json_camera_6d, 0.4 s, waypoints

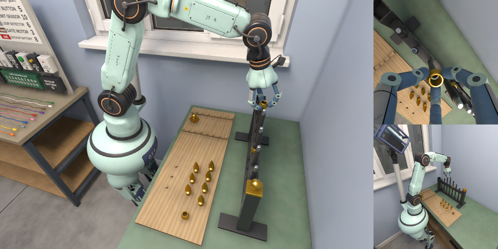R 267 -74 707, 31 70 64, 4 67 -75, 24, tips 0 -20 146, 17 10 146, -18 10 146. Base. Camera 787, -5 -74 -67
{"arm": {"position": [0.267, -0.074, 0.707], "rotation": [0.949, -0.257, -0.182, 0.037, 0.665, -0.746], "gripper": 0.024, "thumb": [0.000, -0.020, 0.146], "index": [0.017, 0.010, 0.146], "middle": [-0.018, 0.010, 0.146]}, "base": [0.000, 0.000, 0.000]}

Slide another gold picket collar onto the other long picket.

{"arm": {"position": [0.268, -0.066, 0.715], "rotation": [0.949, -0.257, -0.182, 0.037, 0.665, -0.746], "gripper": 0.009, "thumb": [0.000, -0.010, 0.142], "index": [0.004, 0.003, 0.140], "middle": [-0.005, 0.003, 0.140]}, "base": [0.000, 0.000, 0.000]}
